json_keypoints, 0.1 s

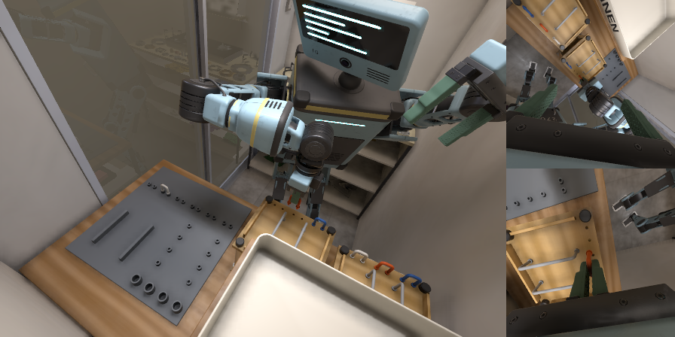R 415 -143 257, 0 0 -100, -90 43 0, 7. L 499 10 581, 3 -43 -90, 23 -88 42, 110. Base. Camera 851 -291 780, -72 2 -70, -7 99 10
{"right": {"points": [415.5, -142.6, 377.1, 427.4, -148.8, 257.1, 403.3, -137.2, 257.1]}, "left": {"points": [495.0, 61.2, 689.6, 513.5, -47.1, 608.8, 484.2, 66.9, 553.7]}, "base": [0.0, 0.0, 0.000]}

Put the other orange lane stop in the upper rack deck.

{"right": {"points": [422.4, -121.0, 359.1, 431.8, -125.2, 239.1, 413.8, -116.5, 239.1]}, "left": {"points": [494.5, 60.7, 690.4, 513.1, -47.7, 609.6, 483.9, 66.3, 554.5]}}
